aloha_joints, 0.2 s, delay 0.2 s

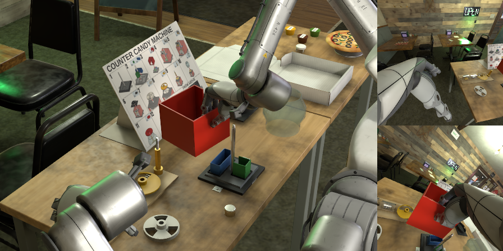R joints 133 39 -112 127 -113 81 -45, 527 -78 286, 35 -9 -93, 88 -30 36, 0, tips 17 39 134, 29 53 134, 7 55 135, -11 58 131. L joints -3 78 43 105 -78 85 -148, 443 449 392, 8 -54 -84, -99 -14 0, 104, tips 9 10 133, 25 -112 135, 6 -113 135, -11 -113 131. Torso joints 655. Base. Camera -109 1046 1092, 45 -71 -54, -85 -53 0
[-0.046, 1.366, 0.750, 1.824, -1.363, 1.492, -2.581, 1.00, 0.009, 0.010, 0.133, 0.025, -0.112, 0.135, 0.006, -0.113, 0.135, -0.011, -0.113, 0.131, 2.326, 0.682, -1.958, 2.212, -1.972, 1.411, -0.781, 0.00, 0.017, 0.039, 0.134, 0.029, 0.053, 0.134, 0.007, 0.055, 0.135, -0.011, 0.058, 0.131, 0.655, 0.000, 0.000, 0.000]

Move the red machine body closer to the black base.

[-0.047, 1.365, 0.750, 1.824, -1.364, 1.491, -2.582, 1.00, 0.009, 0.010, 0.133, 0.025, -0.112, 0.135, 0.006, -0.113, 0.135, -0.011, -0.113, 0.131, 2.225, 0.668, -1.977, 2.360, -2.309, 1.328, -0.744, 0.00, 0.011, 0.066, 0.123, 0.021, 0.038, 0.128, 0.006, 0.047, 0.131, -0.012, 0.052, 0.128, 0.656, 0.000, 0.000, 0.000]
